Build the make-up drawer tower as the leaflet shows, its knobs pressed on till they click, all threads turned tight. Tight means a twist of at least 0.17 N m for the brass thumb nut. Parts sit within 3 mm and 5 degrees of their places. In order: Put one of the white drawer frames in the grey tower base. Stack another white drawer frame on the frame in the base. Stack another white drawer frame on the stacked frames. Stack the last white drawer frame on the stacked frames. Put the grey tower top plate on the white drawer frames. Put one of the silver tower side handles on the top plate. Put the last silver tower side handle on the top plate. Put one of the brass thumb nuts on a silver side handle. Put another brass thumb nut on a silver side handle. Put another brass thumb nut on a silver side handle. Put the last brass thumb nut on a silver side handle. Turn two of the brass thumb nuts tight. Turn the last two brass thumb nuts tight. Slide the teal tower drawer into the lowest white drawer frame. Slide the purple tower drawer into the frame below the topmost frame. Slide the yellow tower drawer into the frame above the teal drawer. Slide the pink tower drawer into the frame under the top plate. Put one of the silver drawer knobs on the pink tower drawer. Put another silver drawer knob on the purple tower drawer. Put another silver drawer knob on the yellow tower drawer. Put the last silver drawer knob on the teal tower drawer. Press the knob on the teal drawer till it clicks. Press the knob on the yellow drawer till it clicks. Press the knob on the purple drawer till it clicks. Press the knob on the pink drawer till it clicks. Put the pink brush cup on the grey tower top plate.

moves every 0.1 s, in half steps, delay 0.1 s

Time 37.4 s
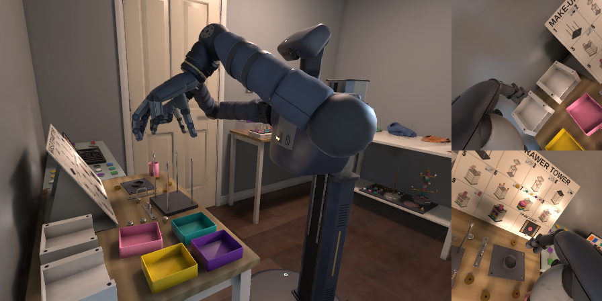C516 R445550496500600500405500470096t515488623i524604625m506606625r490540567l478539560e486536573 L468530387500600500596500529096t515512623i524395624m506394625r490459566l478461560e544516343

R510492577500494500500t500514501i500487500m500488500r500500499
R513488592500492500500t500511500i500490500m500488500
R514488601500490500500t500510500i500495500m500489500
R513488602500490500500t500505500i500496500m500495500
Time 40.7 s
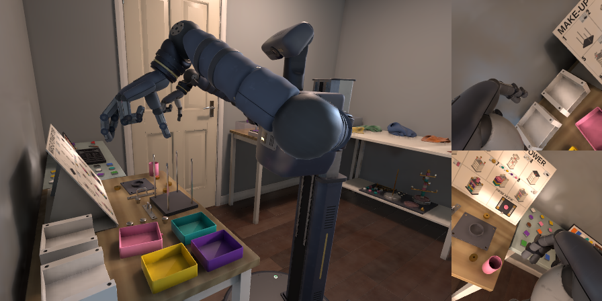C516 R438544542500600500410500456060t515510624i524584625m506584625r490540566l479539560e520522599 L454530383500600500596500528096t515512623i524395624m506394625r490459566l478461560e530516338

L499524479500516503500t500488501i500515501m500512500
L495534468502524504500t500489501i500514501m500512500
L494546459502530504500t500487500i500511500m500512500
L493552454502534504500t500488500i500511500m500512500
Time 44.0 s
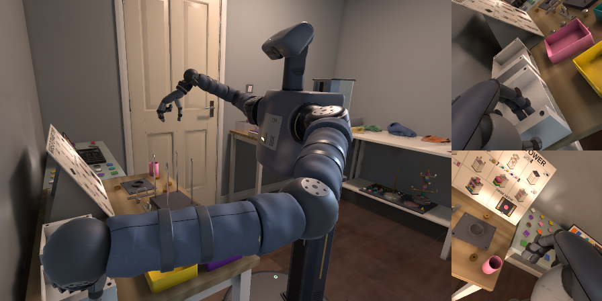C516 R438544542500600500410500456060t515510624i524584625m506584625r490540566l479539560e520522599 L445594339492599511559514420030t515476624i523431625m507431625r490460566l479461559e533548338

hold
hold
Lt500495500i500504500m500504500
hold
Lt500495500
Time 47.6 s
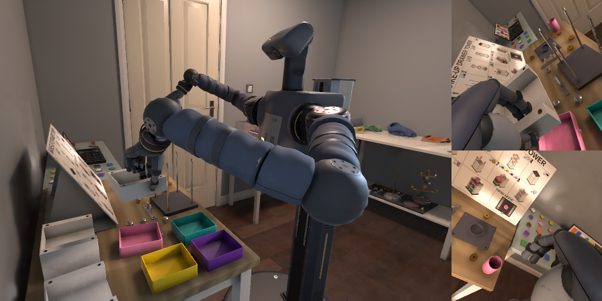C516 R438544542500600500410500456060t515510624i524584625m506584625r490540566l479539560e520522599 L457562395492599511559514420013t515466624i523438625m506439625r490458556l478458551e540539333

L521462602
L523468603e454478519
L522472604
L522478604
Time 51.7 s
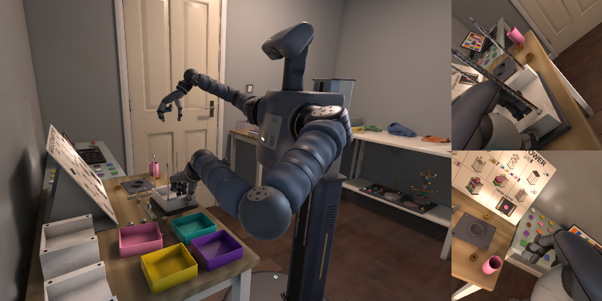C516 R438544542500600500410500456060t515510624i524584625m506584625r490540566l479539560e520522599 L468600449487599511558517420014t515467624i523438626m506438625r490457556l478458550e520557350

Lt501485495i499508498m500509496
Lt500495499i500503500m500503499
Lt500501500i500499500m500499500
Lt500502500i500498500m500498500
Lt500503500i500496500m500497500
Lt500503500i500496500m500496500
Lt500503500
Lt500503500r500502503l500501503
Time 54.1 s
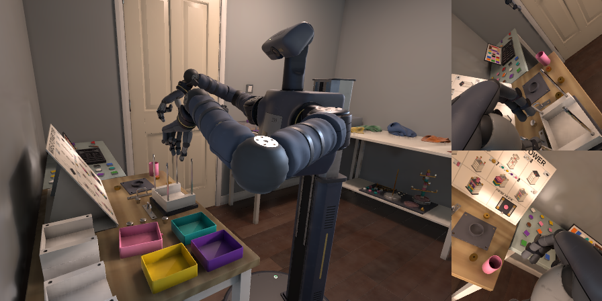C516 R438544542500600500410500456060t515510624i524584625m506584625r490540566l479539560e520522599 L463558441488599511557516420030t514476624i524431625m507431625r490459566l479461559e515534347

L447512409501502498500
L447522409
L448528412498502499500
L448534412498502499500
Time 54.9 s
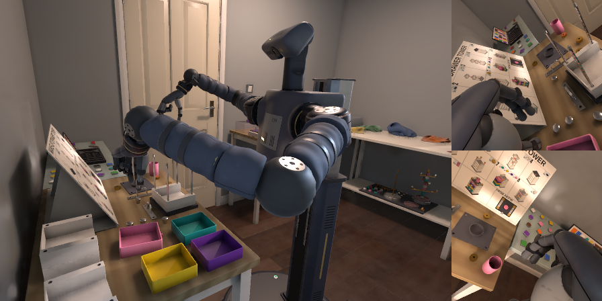C516 R438544542500600500410500456060t515510624i524584625m506584625r490540566l479539560e520522599 L441568404491599511556515418031t514476624i524430625m507430625r490459566l479461559e525541341

L449538413501502498500
L449536413500502497500
L449536413498502499500
L453532424
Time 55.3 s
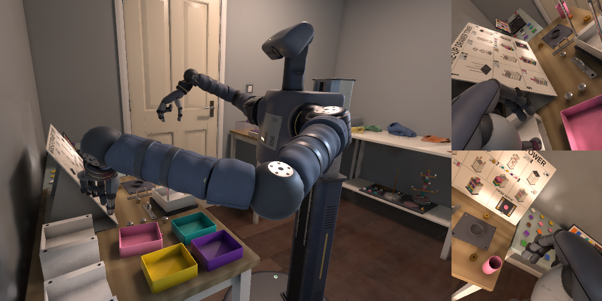C516 R438544542500600500410500456060t515510624i524584625m506584625r490540566l479539560e520522599 L430576385492599512554514417031t514476624i524430625m507430625r490459566l479461559e522544344

L460528435
L473518453498500499500
L484510472
L493504487
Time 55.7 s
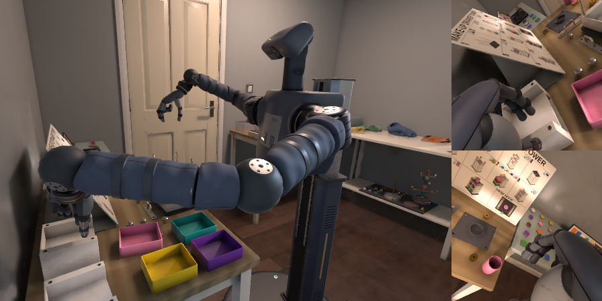C516 R438544542500600500410500456060t515510624i524584625m506584625r490540566l479539560e520522599 L423582373493599512554514417031t514476624i524430625m507430625r490459566l479461559e515544350

L498502496499500502500
hold
L500500500
hold
L497512500
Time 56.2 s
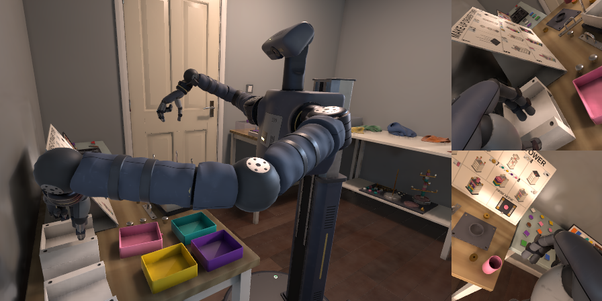C516 R438544542500600500410500456060t515510624i524584625m506584625r490540566l479539560e520522599 L422582372492599512554514417031t514476624i524430625m507430625r490459566l479461559e514544351

L494526501
L492540504
L490546503e490512512
L493542502
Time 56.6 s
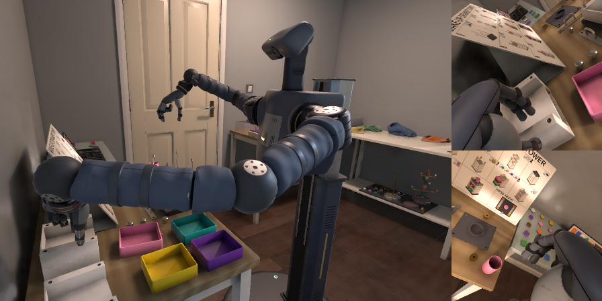C516 R438544542500600500410500456060t515510624i524584625m506584625r490540566l479539560e520522599 L421587372492599512554514417031t514476624i524430625m507430625r490459566l479461559e513546352

L494530501
L496520502
L497512500
hold
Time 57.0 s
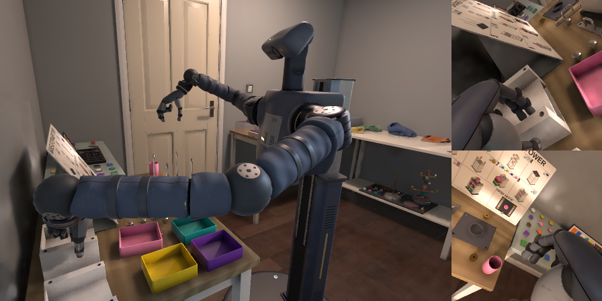C516 R438544542500600500410500456060t515510624i524584625m506584625r490540566l479539560e520522599 L420594373493599512554514417031t514476624i524430625m507430625r490459566l479461559e511548354

hold
Lt501495500i500505500m500505500
hold
Lt501495500i500506500m500505500
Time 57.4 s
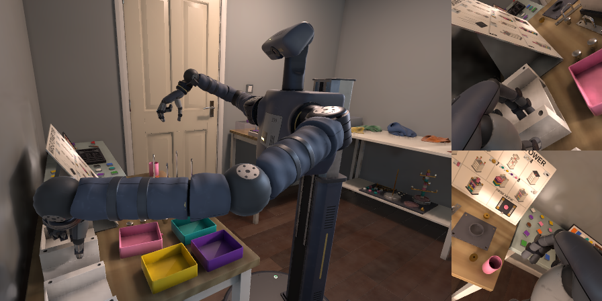C516 R438544542500600500410500456060t515510624i524584625m506584625r490540566l479539560e520522599 L419595373492599512554514417026t515474624i524433626m507433625r490459566l479461559e511548355

Lt500496500i500506500m500505500
Lt500496500i500506500m500505500
Lt500496500i500506500m500505500
Lt500501500i499500500m500506500
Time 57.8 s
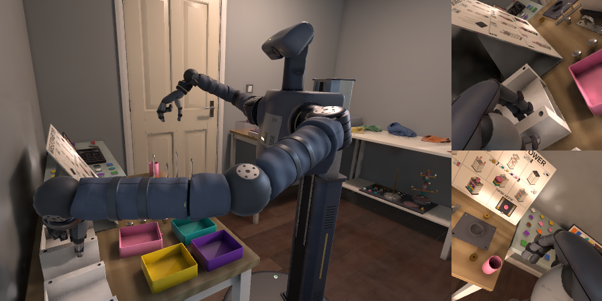C516 R438544542500600500410500456060t515510624i524584625m506584625r490540566l479539560e520522599 L419594373492599512554514417016t515470625i524439626m507438626r490459566l479461559e511548355

Lt500495499i499503499m499502499
Lt501485496i498507498m499505497r500500498l500499498
Lt502477492i498511496m499508495r500500497l501500497
Lt503477491i498512495m499510495l501500497
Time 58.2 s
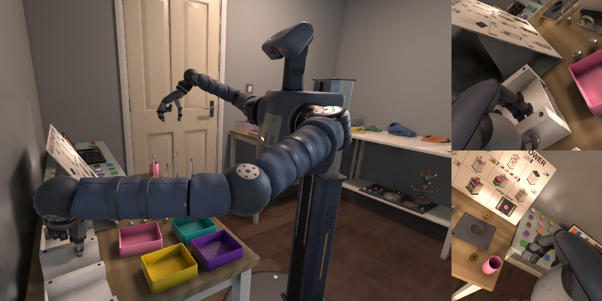C516 R438544542500600500410500456060t515510624i524584625m506584625r490540566l479539560e520522599 L419594373492599512554514417014t515469624i524440626m506440625r490459565l478461558e511548355

Lt503477491i498513495m499511495r500500497l501499497
Lr500500497l501500498
Ll500500498
Lt502477492r500500497l500500498
L500498500
L500488500r500499497l500499498
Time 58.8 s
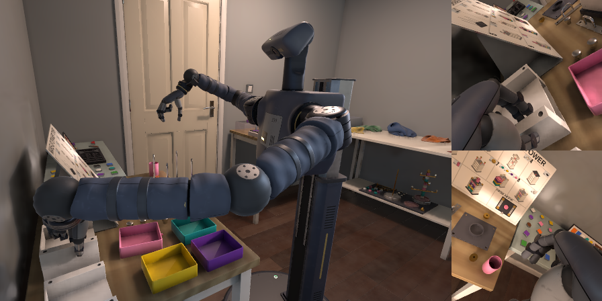C516 R438544542500600500410500456060t515510624i524584625m506584625r490540566l479539560e520522599 L419595373493599512554514417013t515468624i524441625m505440625r490460560l479461554e511548355

L500472500
L505452504
L512436510m500511495r500499498l500499499
L532430523
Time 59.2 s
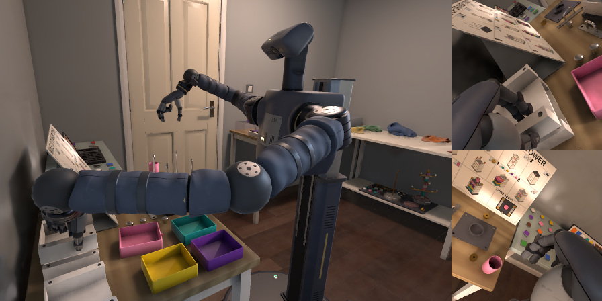C516 R438544542500600500410500456060t515510624i524584625m506584625r490540566l479539560e520522599 L420589373493599512554514417013t515468624i524441625m505440625r490459558l479460552e511546353

L552432537e552482452
L567436548500498500500e558482449
L573438553e556480455
L575438557503498500500e554478461
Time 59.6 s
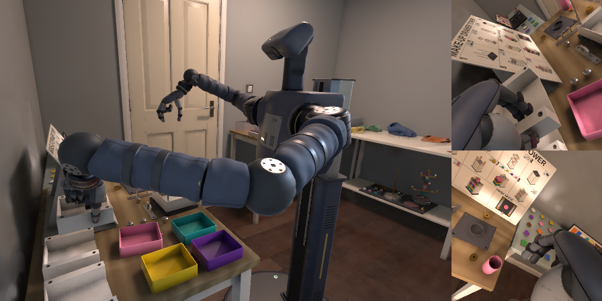C516 R438544542500600500410500456060t515510624i524584625m506584625r490540566l479539560e520522599 L429575380492599511555513417013t514468624i524441625m506440625r490458556l478459551e521542344

L575438557
L572440557
L571444559500498500500
L566450565
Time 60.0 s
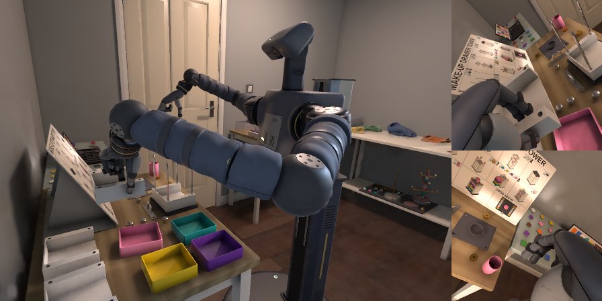C516 R438544542500600500410500456060t515510624i524584625m506584625r490540566l479539560e520522599 L445562392492599511555514418013t514468624i524441625m506440625r490458556l478459551e531538337

L558456572
L547468582501498498500
L538476590
L532488597501498498500e468482515
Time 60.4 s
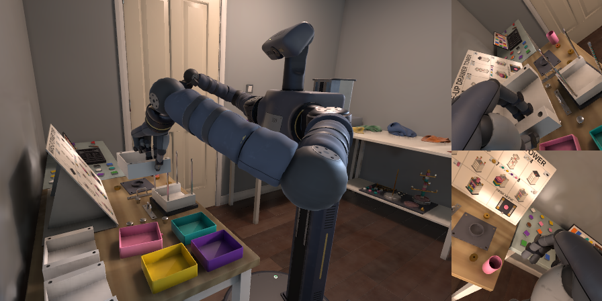C516 R438544542500600500410500456060t515510624i524584625m506584625r490540566l479539560e520522599 L458553407492599511557513419013t514468624i524441625m506440625r490458556l478459551e533534336

L526494602
L522498607502498501500
L521498609
L521498609502498501500
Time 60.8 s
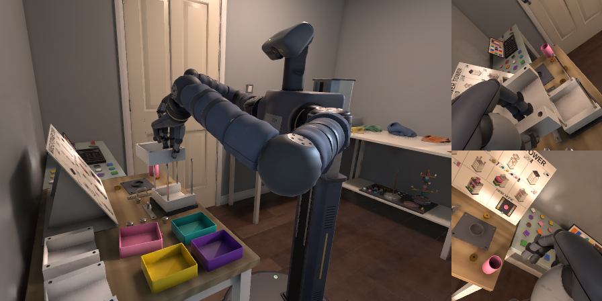C516 R438544542500600500410500456060t515510624i524584625m506584625r490540566l479539560e520522599 L464552428492599511558513420013t514468624i524441625m506440625r490458556l478459551e524531341

L520502600
L513514567
L506522531500498500500
L504518508e497502500
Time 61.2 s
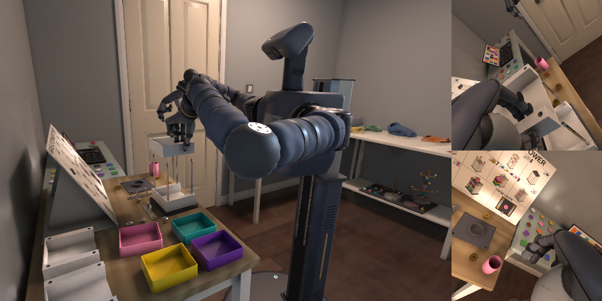C516 R438544542500600500410500456060t515510624i524584625m506584625r490540566l479539560e520522599 L467553448492599511559514420013t514468624i524441625m506440625r490458556l478459551e512529350

hold
hold
hold
L500500500502500501500
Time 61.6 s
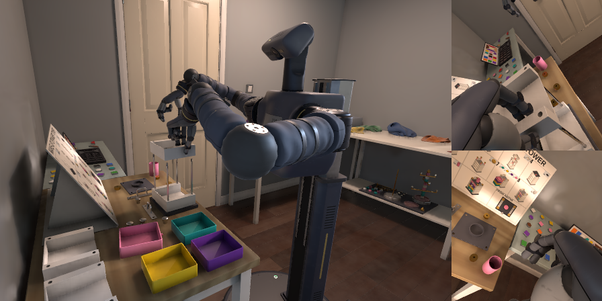C516 R438544542500600500410500456060t515510624i524584625m506584625r490540566l479539560e519522599 L468555449492599511559514421013t514468624i524441625m506440625r490458556l478459551e511529351

L501502498503500502500
L501506498505498504500
L504510498503496505500
L504512498503496505500
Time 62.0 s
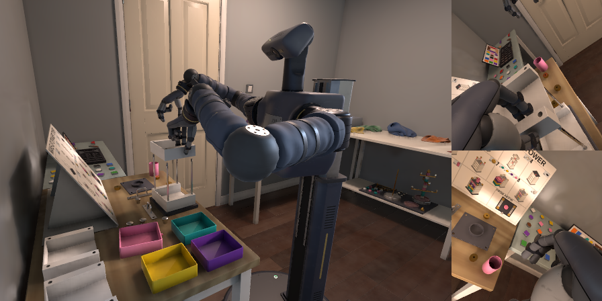C516 R438544542500600500410500456060t515510624i524584625m506584625r490540566l479539560e519522599 L468556449490599513560516421013t514468624i524441625m506440625r490458556l478459551e512530350

L503514500503498505500
L500516500
L501518498
L500514500
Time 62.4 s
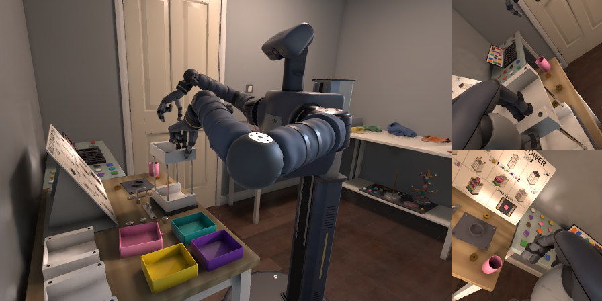C516 R438544542500600500410500456060t515510624i524584625m506584625r490540566l479539560e519522599 L468559449487598514560519423013t514468624i524441625m506440625r490458556l478459551e514533349

L500510500
hold
hold
hold
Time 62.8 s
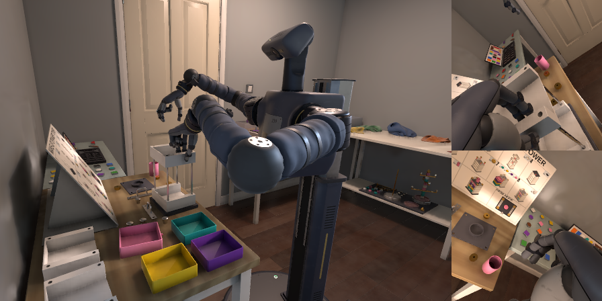C516 R438544542500600500410500456060t515510624i524584625m506584625r490540566l479539560e519522599 L468561449487598514560519423013t514468624i524441625m506440625r490458556l478459551e514535349

L500512500497498498500t504477492i498513495r499499499l500499499
L500528503495498496500
L500552503495500496500
L500572500
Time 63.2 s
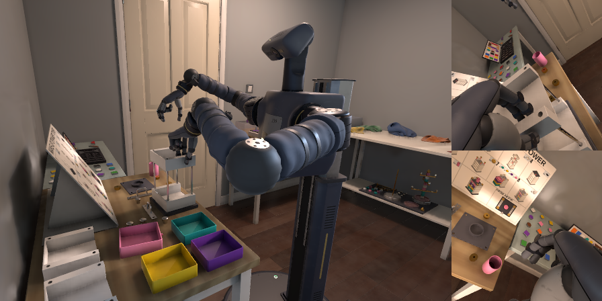C516 R438544542500600500410500456060t515510624i524584625m506584625r490540566l479539560e519522599 L468565449489599512561516423013t515468624i524441625m506440625r490457555l478458551e513535349

L501584498
L501584498
L503576500e512536502
L503564500e510530503
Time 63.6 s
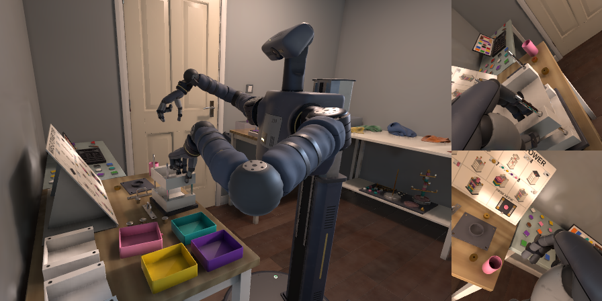C516 R438544542500600500410500456060t515510624i524584625m506584625r490540566l479539560e519522599 L468583449490599511561515422013t515468624i524441625m506440625r489457555l478458550e515545350

L500542500
L501524498
L500510500
L500502500
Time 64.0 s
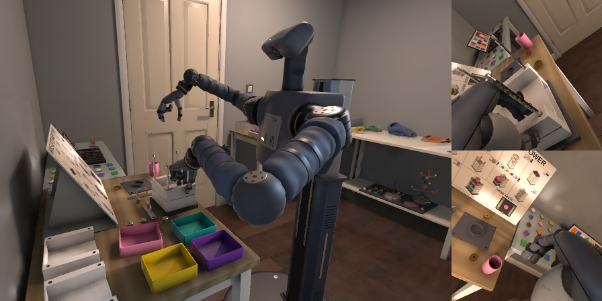C516 R438544542500600500410500456060t515510624i524584625m506584625r490540566l479539560e520522599 L468591449489599511561516423012t515468624i524441625m506440625r489457555l478458550e517550350

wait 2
Lt502483494i498510496m500509496
Lt501494499i499504499m500503499
Lt500501500i500499500m500499500
Lt500502500i500498500m499498500
